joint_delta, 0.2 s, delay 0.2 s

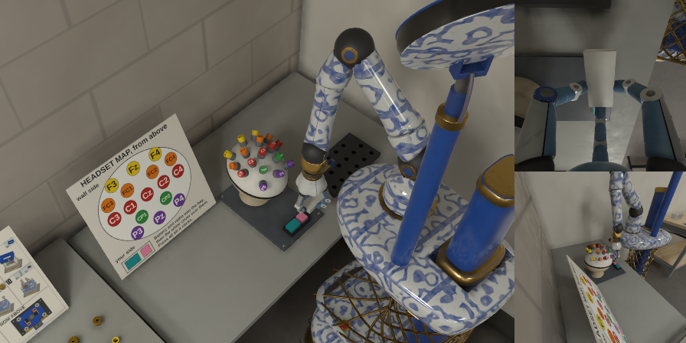R joints -9 39 25 142 -82 16 -48, 288 151 817, 0 0 -100, -93 36 0, 38, tips 0 -27 146, 24 14 146, -22 13 145. Torso joints 576. Base. Camera -457 912 2331, 49 -37 -79, -61 -79 -1

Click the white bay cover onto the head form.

R423555543429563547534485t500522490i474480484m524486487
